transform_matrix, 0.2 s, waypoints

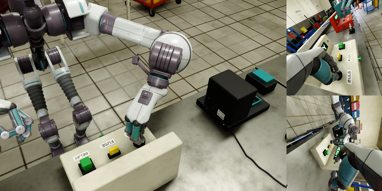R 783 -219 208, 70 3 -72, -2 100 2, 21, tips 24 29 133, 25 87 135, 8 54 92. L 838 122 105, 2 -3 -100, -51 86 -4, 7, tips 22 -44 153, 34 -70 154, 9 -72 154. Camera 1287 -132 743, -63 38 -68, 52 86 0
right matrix: -0.719 -0.017 0.695 0.783 0.000 1.000 0.025 -0.219 -0.695 0.018 -0.718 0.208; gripper: 0.021; thumb: 0.024 0.029 0.133; index: 0.025 0.087 0.135; middle: 0.008 0.054 0.092
left matrix: -0.859 -0.511 0.020 0.838 -0.512 0.859 -0.032 0.122 -0.001 -0.038 -0.999 0.105; gripper: 0.007; thumb: 0.022 -0.044 0.153; index: 0.034 -0.070 0.154; middle: 0.009 -0.072 0.154

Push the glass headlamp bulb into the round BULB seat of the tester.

right matrix: -0.719 -0.017 0.695 0.783 0.000 1.000 0.025 -0.219 -0.695 0.018 -0.719 0.208; index: 0.025 0.088 0.135; middle: 0.008 0.054 0.093
left matrix: -0.859 -0.511 0.020 0.838 -0.511 0.859 -0.032 0.122 -0.001 -0.037 -0.999 0.104; gripper: 0.011; thumb: 0.022 -0.041 0.153; index: 0.034 -0.072 0.155; middle: 0.009 -0.074 0.154
